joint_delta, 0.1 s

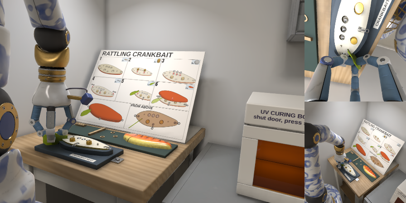R joints 10 6 1 131 4 41 -137, 380 -39 26, 3 5 -100, -57 82 2, 2, tips 0 -9 132, 8 5 133, -7 3 133. Torso joints 449. Camera -202 -135 229, 95 -26 -18, -26 -97 4

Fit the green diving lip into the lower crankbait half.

R502501499499500501497498t500501499i496498498m503500499
